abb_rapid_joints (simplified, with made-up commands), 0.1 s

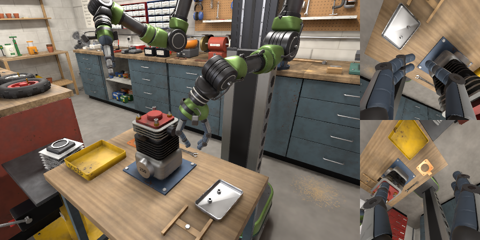R joints 22 15 107 41 -106 121, 535 -335 385, 0 0 -100, -59 -81 0, 126, tips 0 -75 146, 12 74 147, -12 74 147. L joints -11 9 81 31 -63 125, 555 75 188, 2 1 -100, 52 -85 0, 21, tips 0 20 146, 12 -18 147, -12 -19 147. Torso joints 829. Base. Camera 1027 395 549, -70 -56 -44, -61 79 -4
T_ROB_R: MoveAbsJ [22.5,15.1,107.2,40.5,-106.2,120.9], v10, fine, tool0;
T_ROB_R: g_MoveTo 126.1;
T_ROB_R: Set_thumb [0.0,-74.9,145.6];
T_ROB_R: Set_index [11.5,73.7,146.7];
T_ROB_R: Set_middle [-11.5,73.7,146.7];
T_ROB_L: MoveAbsJ [-11.4,9.3,81.1,30.9,-63.5,125.2], v10, fine, tool0;
T_ROB_L: g_MoveTo 20.9;
T_ROB_L: Set_thumb [0.0,19.6,145.6];
T_ROB_L: Set_index [11.5,-18.1,146.8];
T_ROB_L: Set_middle [-11.5,-18.5,146.7];
Set_torso [829.1];
Set_base [0.0,0.0,0.0];

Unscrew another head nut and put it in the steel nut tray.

T_ROB_R: MoveAbsJ [22.5,15.0,107.2,40.6,-106.1,120.9], v10, fine, tool0;
T_ROB_R: Set_index [11.5,73.6,146.7];
T_ROB_R: Set_middle [-11.5,73.6,146.8];
T_ROB_L: MoveAbsJ [-14.2,14.6,83.4,35.6,-79.4,114.4], v400, fine, tool0;
T_ROB_L: g_MoveTo 21.5;
T_ROB_L: Set_thumb [0.0,19.7,145.5];
T_ROB_L: Set_index [11.5,-18.0,146.9];
T_ROB_L: Set_middle [-11.5,-19.0,146.8];
Set_base [-0.1,0.0,0.0];
